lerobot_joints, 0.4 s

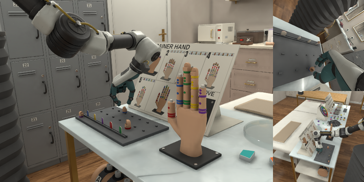R joints 16 37 68 72 -101 -126, 376 -412 56, 19 8 -98, -37 93 0, 22, tips 15 28 124, 24 65 125, 7 66 126, -10 40 66, -22 39 59. Torso joints 453. Base. Camera -478 -833 331, 89 38 -24, 38 -92 -5
{"j1.pos": 16.1, "j2.pos": 37.3, "j3.pos": 68.3, "j4.pos": 72.4, "j5.pos": -100.6, "j6.pos": -125.7, "grip.pos": 23, "thumb_x.pos": 14.6, "thumb_y.pos": 28.2, "thumb_z.pos": 124.1, "index_x.pos": 23.6, "index_y.pos": 65.4, "index_z.pos": 125.4, "middle_x.pos": 6.7, "middle_y.pos": 65.9, "middle_z.pos": 125.7, "ring_x.pos": -9.8, "ring_y.pos": 40.1, "ring_z.pos": 65.7, "little_x.pos": -21.6, "little_y.pos": 39.3, "little_z.pos": 59.2, "t1.pos": 452.9, "forward.pos": 0.0, "left.pos": 0.0, "turn_left.pos": 0.0}

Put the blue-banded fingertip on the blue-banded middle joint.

{"j1.pos": 17.5, "j2.pos": 36.0, "j3.pos": 64.1, "j4.pos": 70.2, "j5.pos": -100.3, "j6.pos": -129.2, "grip.pos": 23, "thumb_x.pos": 14.7, "thumb_y.pos": 27.7, "thumb_z.pos": 124.6, "index_x.pos": 23.6, "index_y.pos": 65.3, "index_z.pos": 125.4, "middle_x.pos": 6.7, "middle_y.pos": 65.9, "middle_z.pos": 125.7, "ring_x.pos": -9.8, "ring_y.pos": 40.2, "ring_z.pos": 65.5, "little_x.pos": -21.7, "little_y.pos": 39.5, "little_z.pos": 58.6, "t1.pos": 452.9, "forward.pos": 0.0, "left.pos": 0.0, "turn_left.pos": 0.0}
